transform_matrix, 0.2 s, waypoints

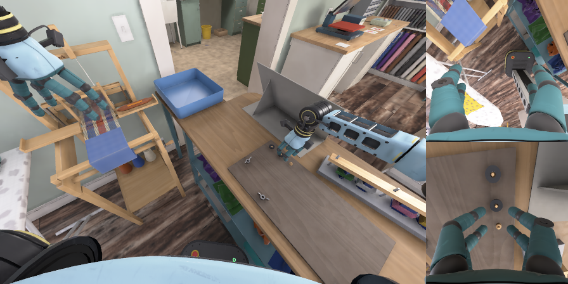R 517 -272 52, 0 0 -100, 59 -81 0, 36, tips 19 -26 131, 19 26 131, -19 26 131, -19 -26 131. L 362 360 363, 0 0 -100, 0 -100 0, 112, tips 19 66 131, 19 -66 131, -19 -66 131, -19 66 131. Base. Camera 129 9 578, 62 7 -78, 11 -99 0
right matrix: 0.809 0.587 0.000 0.517 0.587 -0.809 0.002 -0.272 0.001 -0.002 -1.000 0.052; gripper: 0.036; thumb: 0.019 -0.026 0.131; index: 0.019 0.026 0.131; middle: -0.019 0.026 0.131; ring: -0.019 -0.026 0.131
left matrix: 1.000 0.001 0.000 0.362 0.001 -1.000 -0.001 0.360 0.000 0.001 -1.000 0.363; gripper: 0.112; thumb: 0.019 0.066 0.131; index: 0.019 -0.066 0.131; middle: -0.019 -0.066 0.131; ring: -0.019 0.066 0.131
base: 0.000 0.000 0.000

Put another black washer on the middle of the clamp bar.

right matrix: 0.809 0.588 -0.001 0.515 0.588 -0.809 -0.007 -0.273 -0.005 0.005 -1.000 0.032
left matrix: 1.000 0.001 0.001 0.363 0.001 -1.000 0.000 0.360 0.001 0.000 -1.000 0.363
